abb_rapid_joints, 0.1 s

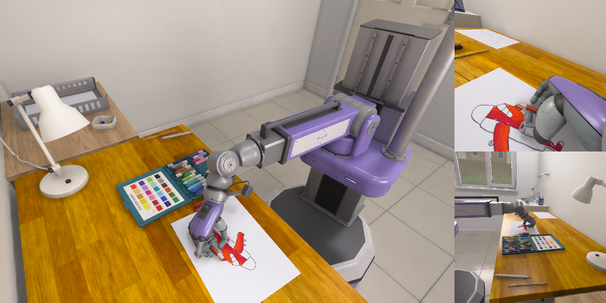R joints 11 93 54 29 -60 -9, 686 -10 1, 0 41 -91, 100 -2 0, 5, tips 17 31 104, 18 65 105, 6 36 87, -9 32 78, -18 32 70. Torso joints 393. Camera 938 259 624, -57 -54 -62, -70 71 2
MoveAbsJ [11.1,92.8,54.4,29.4,-60.2,-9.4], vmax, fine, tool0;
g_MoveTo 4.5;
Set_thumb [17.2,30.9,104.4];
Set_index [17.9,64.7,104.9];
Set_middle [6.4,36.1,86.5];
Set_ring [-8.8,31.7,78.4];
Set_little [-18.3,32.5,70.5];
Set_torso [393.4];

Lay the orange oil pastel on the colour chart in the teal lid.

MoveAbsJ [11.1,92.6,54.5,29.4,-60.0,-9.4], vmax, fine, tool0;
g_MoveTo 0.0;
Set_thumb [17.2,35.3,103.4];
Set_index [18.9,59.7,103.9];
Set_middle [5.5,36.5,86.5];
Set_ring [-8.8,31.6,78.0];
Set_little [-17.4,32.0,71.0];
